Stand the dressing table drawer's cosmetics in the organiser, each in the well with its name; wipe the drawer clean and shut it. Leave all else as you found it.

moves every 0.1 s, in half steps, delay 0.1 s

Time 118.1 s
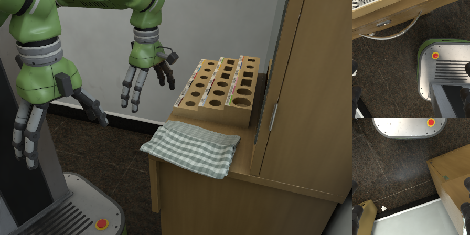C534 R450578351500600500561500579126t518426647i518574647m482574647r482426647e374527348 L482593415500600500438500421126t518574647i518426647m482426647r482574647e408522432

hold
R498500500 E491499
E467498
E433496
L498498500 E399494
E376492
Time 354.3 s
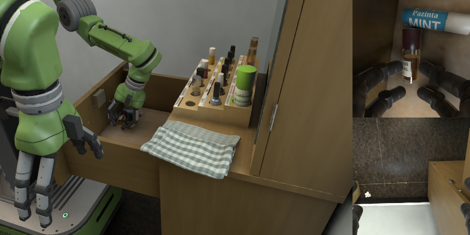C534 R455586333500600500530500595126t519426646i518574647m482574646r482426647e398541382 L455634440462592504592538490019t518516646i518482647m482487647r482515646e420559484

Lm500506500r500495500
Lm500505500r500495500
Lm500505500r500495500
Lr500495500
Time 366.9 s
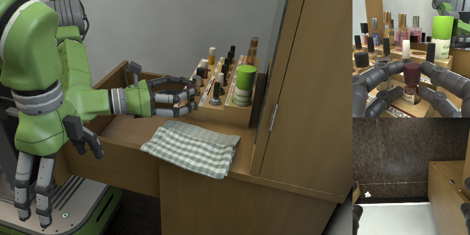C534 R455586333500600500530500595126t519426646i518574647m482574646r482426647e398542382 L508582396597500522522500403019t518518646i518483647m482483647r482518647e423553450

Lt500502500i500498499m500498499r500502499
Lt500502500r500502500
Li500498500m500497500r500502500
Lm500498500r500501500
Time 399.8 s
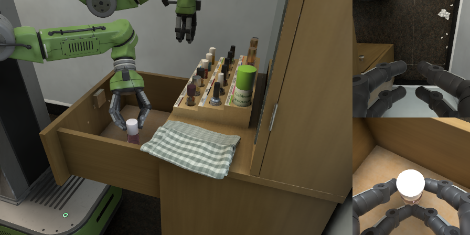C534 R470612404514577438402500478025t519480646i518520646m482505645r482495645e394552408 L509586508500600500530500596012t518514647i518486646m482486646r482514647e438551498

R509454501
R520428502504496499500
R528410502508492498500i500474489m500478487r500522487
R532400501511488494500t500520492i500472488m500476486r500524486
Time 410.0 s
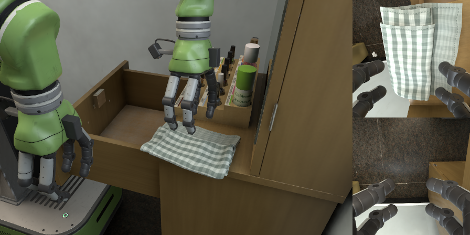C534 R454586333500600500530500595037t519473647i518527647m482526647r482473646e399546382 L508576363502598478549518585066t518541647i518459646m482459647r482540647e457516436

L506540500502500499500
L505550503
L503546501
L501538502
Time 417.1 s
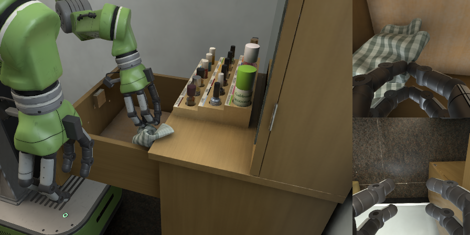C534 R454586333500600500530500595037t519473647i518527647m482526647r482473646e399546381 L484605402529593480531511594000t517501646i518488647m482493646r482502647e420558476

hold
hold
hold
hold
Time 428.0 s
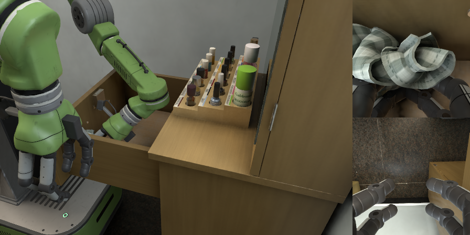C534 R454586332500600500530500595037t519473647i518527647m482526647r482473646e399546381 L440634402428566476511544589000t518505648i518492647m482488649r482495643e438554463

L475518462497498503500m500551461r500466470
L472518450497496505500m500550463
L484516482
L499516532512502498500
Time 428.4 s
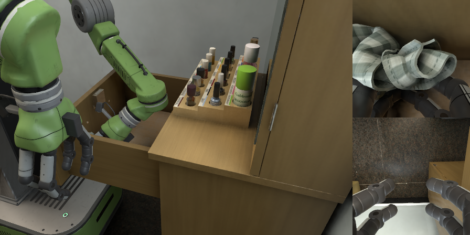C534 R455586334500600500530501595037t519473647i518527647m482526647r482473646e399546381 L439635398428564473510548587000t518505648i518492647m482486648r482493643e439553461

L509514562519506494500r500467470
L495514523512502498500m500553461
L474516464499496504500r500469471
L470518453497496505500m500551463
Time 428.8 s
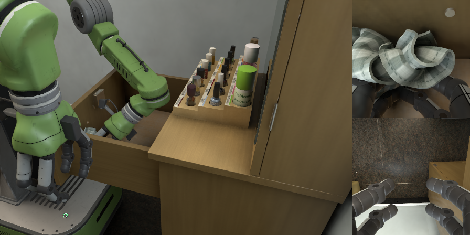C534 R454586332500600500530500595037t519473647i518527647m482526647r482473646e399546381 L441635402429566476512545588000t518505648i518492647m482486648r482493642e438554464

L482516483
L496514535513502500500
L507514563518506498500
L493514523511502501500
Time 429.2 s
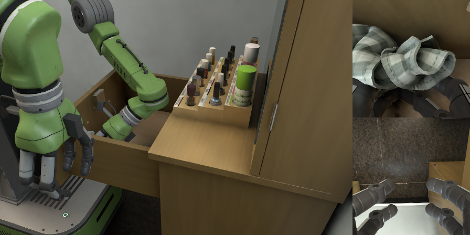C534 R454586332500600500530500595037t519473647i518527647m482526647r482473646e399546381 L441635403429566476512544589000t518504648i518492647m482483649r482491642e438554464

L474516464499498504500m500553461
L470516453497496505500m500551463
L482516483503500501500
L496514526518504497500
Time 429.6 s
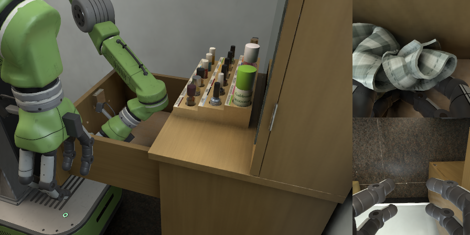C534 R454586334500600500530501595037t519473647i518527647m482526647r482473646e399546381 L439635398428565473510547588000t518505648i518492647m482485648r482492642e440552461

L507510563531510492500
L517510593543514489500
L522510610548516487500
L525512620550516486500e495502512
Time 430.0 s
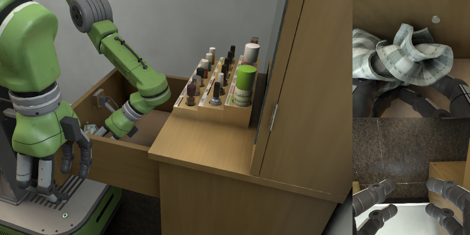C534 R454586332500600500530500595037t519473647i518527647m482526647r482473646e399546381 L443634409432573490519531593000t518504648i518492647m482483649r482491642e438553464

L526516622549516489500e497504511
L523518621545514490500
L524520622541512489500
L523522625535510491500m500553462
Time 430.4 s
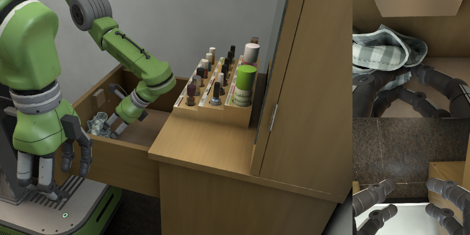C534 R454586333500600500530500595037t519473647i518527647m482526647r482473646e399546381 L451633430439578514529506596000t518504648i518492647m482484648r482491642e436553468

L523522625533508492500
L526520622535510491500
L531516612538512486500m500552463
R503498501500500500500 L545514576528510470500
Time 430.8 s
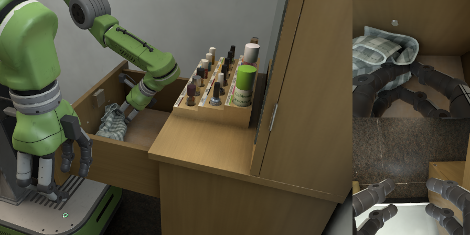C534 R454586333500600500530500595037t519473647i518527647m482526647r482473646e399546381 L459632452447579530535488593000t518504648i518492647m482485648r482492642e434554474

L558516530511508455500
L557522486490504455500
L545528456475500466500m500550464
L515528426469498482500
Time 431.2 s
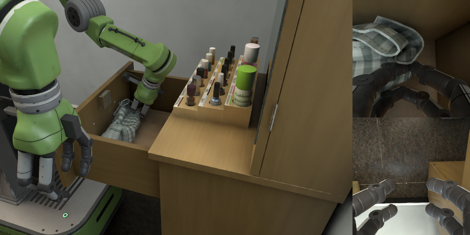C534 R454586333500600500530500595037t519473647i518527647m482526647r482473646e399546381 L471633455472590532533478592000t518504648i518492647m482490647r482497643e429558479

R503502501 L482524403473498494500m500545466
L465524394477498499500i500543466
L460524393477500501500
L458524394478500503500
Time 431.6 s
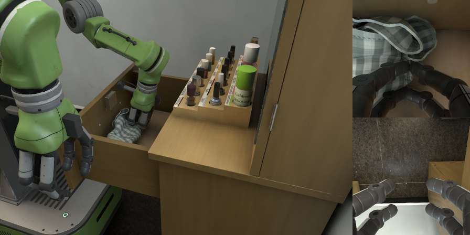C534 R454586333500600500530500595037t519473647i518527647m482526647r482473646e399546381 L470634436479597514530493595000t518504647i518491647m482492646r482499643e427559478

L456524394478498503500
L456524394478498503500
L457524396479498500500
L460524406482498502500
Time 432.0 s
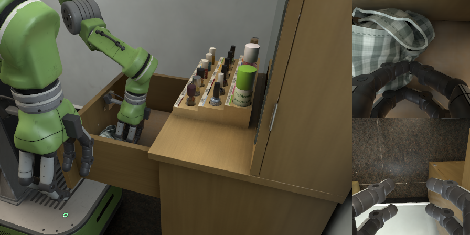C534 R454586333500600500530500595037t519473647i518527647m482526647r482473646e399546381 L464635413480598498529508595000t518504647i518491647m482491646r482498643e427558472

L464522419484498501500
L474522450489500504500
hold
hold
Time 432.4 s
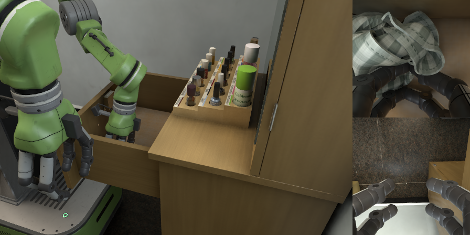C534 R454586333500600500530500595037t519473647i518527647m482526647r482473646e399546381 L460635399481597488528517594000t518504647i518491647m482491647r482498643e427557467

hold
hold
L490520501503500503500
hold
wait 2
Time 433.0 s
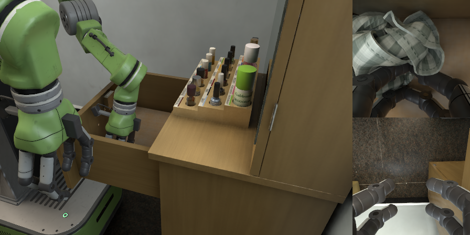C534 R454586333500600500530500595037t519473647i518527647m482526647r482473646e399546381 L460635399481597487528518594000t518504647i518491647m482491647r482498643e427557468

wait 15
L483518505506502513500
L474518510512504524500e523492474
L463516516518504536500e534484462
L454516521520506542500
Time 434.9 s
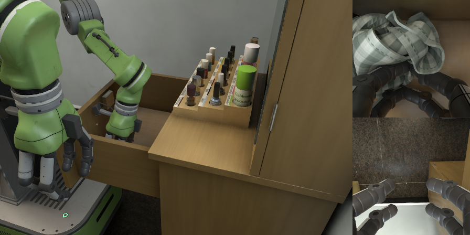C534 R454586333500600500530500595037t519473647i518527647m482526647r482473646e399546381 L458635399473596490527518595000t518504647i518491647m482491647r482498643e429556466

L456516520519506540500
L462512520517504533500
L479490519m500546465
L494460521504500501500
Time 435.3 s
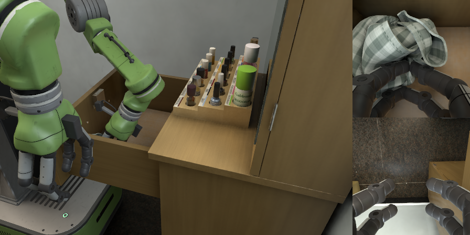C534 R454586333500600500530500595037t519473647i518527647m482526647r482473646e399546381 L451633402451587500526515595000t518504647i518491647m482490647r482497643e436552459

L515426514498500486500r500463470
L526410517495500478500m500547463e473502536
L543416522496500468500e473504536
L557426526496498459500e472506536
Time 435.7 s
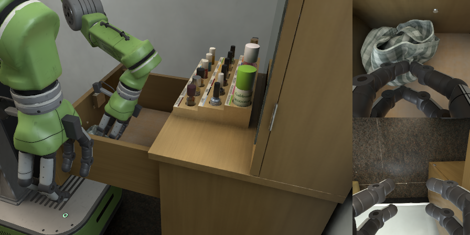C534 R454586333500600500530500595037t519473647i518527647m482526647r482473646e399546381 L455619406461592498527514595000t518504647i518491647m482489648r482496643e431553465

L565434528494498454500e472508536
L565442528493498452500e473510534
L551454522496498461500e479510526
L532466515498500473500
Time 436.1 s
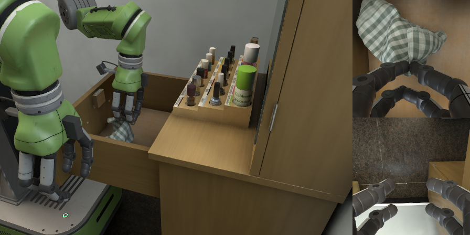C534 R454586333500600500530500595037t519473647i518527647m482526647r482473646e399546381 L469607411493599493529509595000t518504647i518491647m482489648r482496643e425554473

L515480508500500485500
L506492505t501470480i500538473m500542471r500469477
Lt501476486i500531481m500535479r500476485
Lt501481490i500524487m500527486r500483491
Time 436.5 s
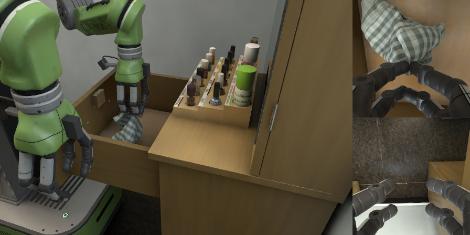C534 R454586333500600500530500595037t519473647i518527647m482526647r482473646e399546381 L472604412501600492530507595000t518504647i518491647m482489648r482496643e423555475

hold
Lm500528485
hold
hold
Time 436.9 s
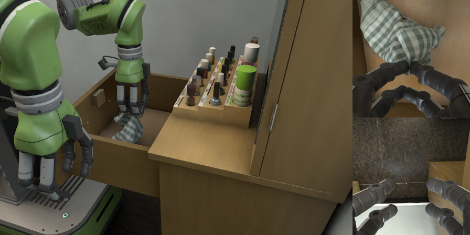C534 R454586333500600500530500595037t519473647i518527647m482526647r482473646e399546381 L472604412501600493530507595000t518504648i518490647m482488649r482497644e423555475

hold
hold
hold
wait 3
L523500514500500492500
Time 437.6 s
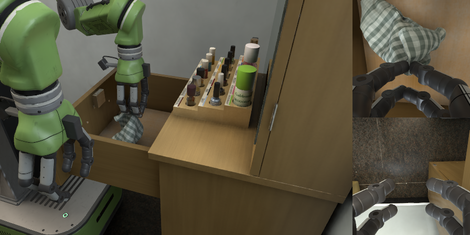C534 R454586333500600500530500595037t519473647i518527647m482526647r482473646e399546381 L472604412501600493530507595000t518504648i518490647m482488649r482497644e423555475

L550500526498500482500
L568500535498500473500
L575504537497498471500t501477487i500529483m500532481r500478486
L570520537499498475500t501474485i500533480m500537478r500474483
